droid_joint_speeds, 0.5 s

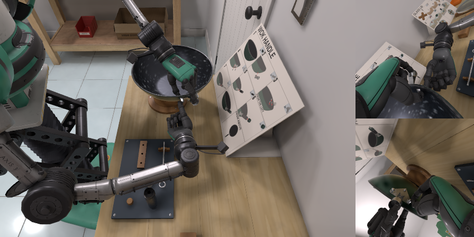R joints 16 30 -9 79 110 -81 89, 483 -153 131, 10 90 43, 8 42 -90, 0, tips 13 47 120, 16 54 125, 7 45 69, -10 41 63, -21 40 56. L joints 95 17 -108 91 59 -23 39, 501 -153 154, 14 -24 -96, -50 82 -28, 31, tips 15 -15 124, 15 -78 125, 6 -45 63, -10 -43 56, -22 -42 51. Torso joints 304. Base. Camera 341 -603 646, 17 60 -78, 96 -29 -1

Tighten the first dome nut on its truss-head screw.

[0.00, 0.00, 0.00, 0.00, 0.00, 0.00, 0.00, 1.00, -0.026, 0.007, -0.001, 0.023, -0.007, -0.001, 0.000, 0.000, 0.000, 0.000, 0.000, 0.000, 0.000, 0.000, 0.000, 0.00, 0.00, 0.00, 0.00, 0.00, 0.00, 0.00, 0.83, 0.000, 0.000, 0.000, 0.000, 0.000, 0.000, 0.000, 0.000, 0.000, 0.000, 0.000, 0.000, 0.000, 0.000, 0.000, 0.000, 0.000, 0.000, 0.000]
